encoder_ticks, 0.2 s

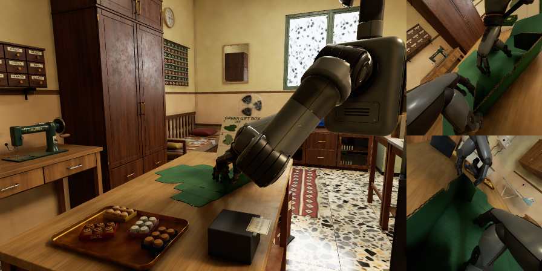R joints 51 45 -71 86 90 -38 -42, 578 -73 16, 7 2 -100, 20 98 3, 96, tips 17 -13 121, 29 104 124, 6 107 124, -18 107 121. L joints 19 46 -60 119 1 -65 64, 483 77 64, 9 0 -100, -97 21 -8, 20, tips 17 -21 117, 26 -72 120, 6 -44 64, -13 -41 58. Torso joints 694. Camera -72 909 400, 62 -77 -15, -78 -63 -1
2629,2560,1237,3023,3073,1615,1571,96,17,-13,121,29,104,124,6,107,124,-18,107,121,2266,2567,1361,3405,2054,1309,2782,20,17,-21,117,26,-72,120,6,-44,64,-13,-41,58,694

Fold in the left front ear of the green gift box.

2629,2541,1229,2994,3073,1610,1568,87,19,-6,123,29,108,122,6,109,125,-18,107,121,2269,2554,1356,3400,2051,1303,2783,26,17,-17,115,27,-83,120,6,-44,74,-13,-40,67,693
